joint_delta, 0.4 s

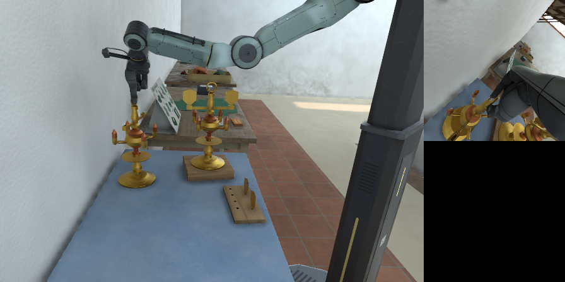R joints -52 52 50 -39 -95 78, 623 485 341, 4 -2 -100, 85 -53 4, 9, tips 19 36 148, 21 76 150, 8 52 89, -14 49 80. Torso joints 818. Base. Camera -374 1058 602, 66 -66 -35, -69 -72 5

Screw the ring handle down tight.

R510447607529537364522t512485500i499514500m500500500r500500499 B500500500
